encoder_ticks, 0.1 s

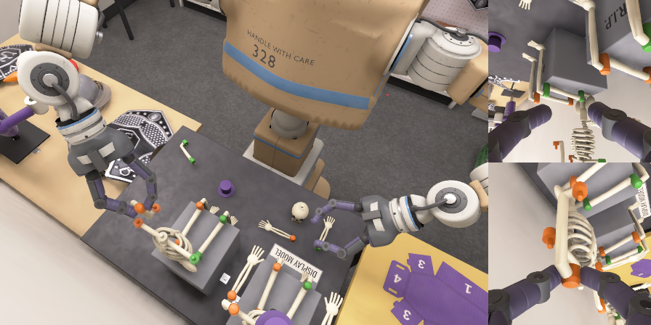R joints 122 10 -117 61 -48 42 14, 546 -61 363, 20 48 -85, -85 52 9, 10, tips 0 -13 146, 0 14 146. L joints 94 80 -95 131 -39 6 -4, 378 231 252, 39 -66 -65, 85 53 -4, 31, tips 0 24 146, 0 -23 146. Torso joints 523. Base. Camera 610 195 832, -43 -27 -86, -52 85 0
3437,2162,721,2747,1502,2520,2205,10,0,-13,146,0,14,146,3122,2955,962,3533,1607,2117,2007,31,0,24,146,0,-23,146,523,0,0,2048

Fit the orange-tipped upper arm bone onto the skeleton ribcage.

3426,2189,723,2779,1536,2466,2171,0,0,-1,140,0,-5,138,3117,2977,963,3531,1610,2121,1970,31,0,24,146,0,-24,146,523,0,0,2048
